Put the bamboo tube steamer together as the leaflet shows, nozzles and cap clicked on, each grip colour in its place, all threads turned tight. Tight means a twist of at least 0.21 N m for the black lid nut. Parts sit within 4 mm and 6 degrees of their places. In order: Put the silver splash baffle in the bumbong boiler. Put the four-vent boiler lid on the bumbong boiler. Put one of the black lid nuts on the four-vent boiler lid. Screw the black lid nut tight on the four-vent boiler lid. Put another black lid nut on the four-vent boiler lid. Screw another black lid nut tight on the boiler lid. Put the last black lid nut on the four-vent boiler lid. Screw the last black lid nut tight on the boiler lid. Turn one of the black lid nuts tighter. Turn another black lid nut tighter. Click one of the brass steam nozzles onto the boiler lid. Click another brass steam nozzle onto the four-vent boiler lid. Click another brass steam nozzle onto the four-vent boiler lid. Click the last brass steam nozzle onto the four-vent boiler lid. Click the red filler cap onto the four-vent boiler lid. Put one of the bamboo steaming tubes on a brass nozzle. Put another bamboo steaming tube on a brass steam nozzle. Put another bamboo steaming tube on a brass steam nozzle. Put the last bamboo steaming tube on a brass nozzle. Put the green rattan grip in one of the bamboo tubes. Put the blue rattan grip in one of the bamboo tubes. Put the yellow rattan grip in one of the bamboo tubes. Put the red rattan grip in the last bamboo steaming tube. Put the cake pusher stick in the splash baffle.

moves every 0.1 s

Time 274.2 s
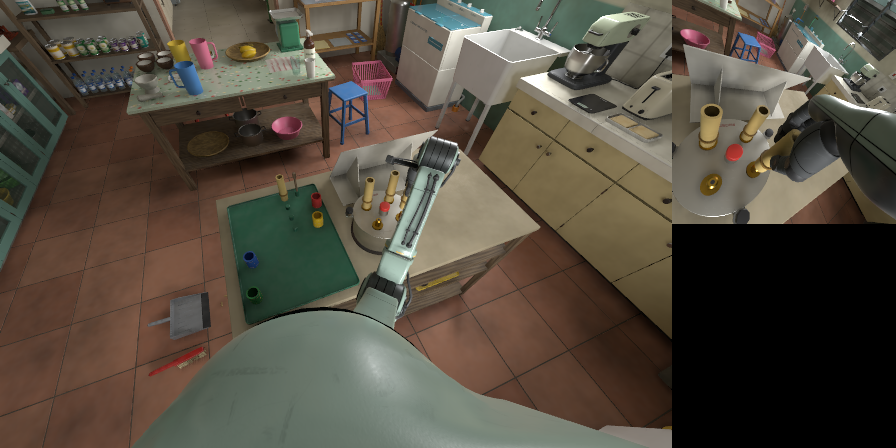C554 R560649395495600502539500592021t522534648i532574650m508574649r487551567e526645304 E491554

R500512499501500500500
R500512499
R500508499
R500507500501500500500
R500509500
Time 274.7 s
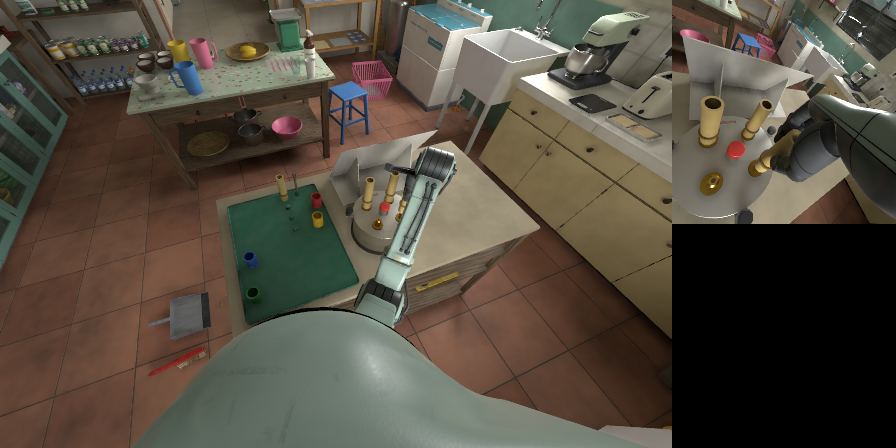C554 R560654395495600504539498592021t522534648i532574650m508574649r487551567e525648301 E491554

R500511500
R500512500
R499512500
R499511500
R500513500
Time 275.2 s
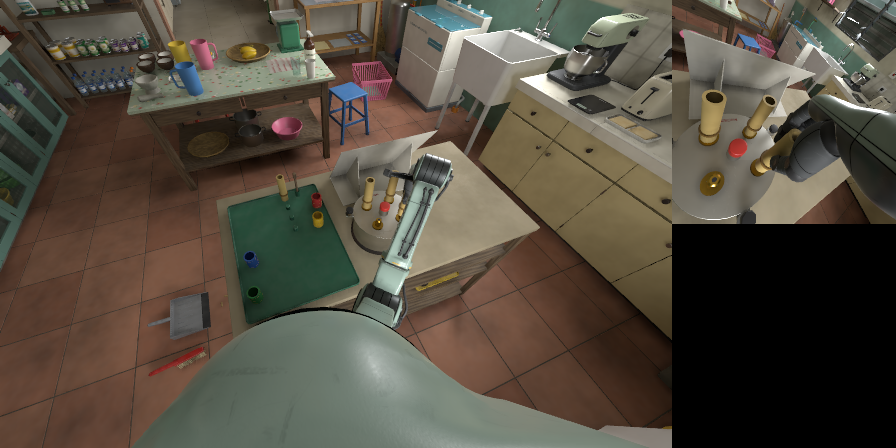C554 R560658396496600505539497592021t522534648i532573650m508574649r487551567e524649300 E491554

R501515500
hold
hold
hold
R500502500
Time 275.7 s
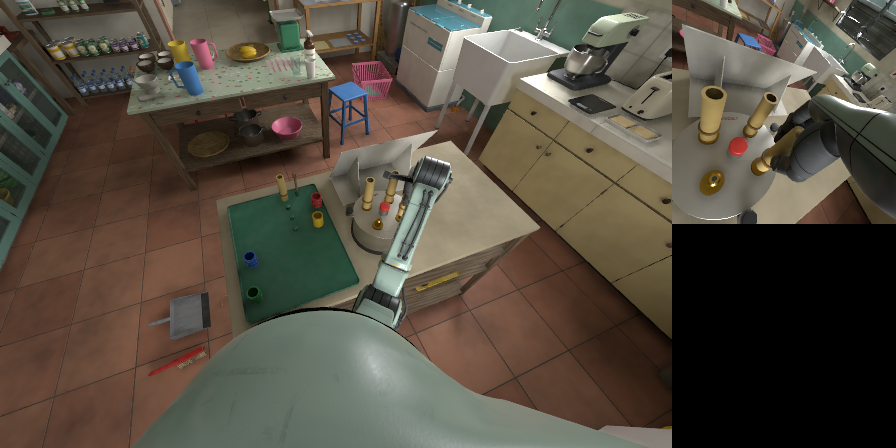C554 R560660395495600505539497592021t521534648i532573650m508574649r487551567e524650299 E491554

R500496501500500500500
R501493502501500499500
R501491501502500499500
hold
R500497499
